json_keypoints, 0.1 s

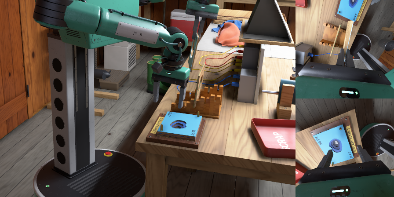R 585 -206 117, -6 3 -100, -96 -27 5, 76. L 533 24 289, -8 -13 -99, -81 -57 14, 5. Base. Camera 1295 -1232 612, -57 74 -37, 78 62 4
{"right": {"points": [592.5, -209.6, 236.4, 631.2, -193.7, 114.1, 538.7, -219.2, 119.3]}, "left": {"points": [542.1, 38.7, 407.6, 522.5, 16.3, 290.7, 543.2, 30.8, 287.2]}, "base": [0.0, 0.0, 0.000]}

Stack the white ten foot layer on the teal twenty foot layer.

{"right": {"points": [604.3, -213.6, 265.2, 635.2, -199.5, 140.5, 540.7, -212.2, 152.7]}, "left": {"points": [544.8, 36.2, 408.0, 528.7, 4.7, 292.9, 543.1, 18.0, 289.0]}}
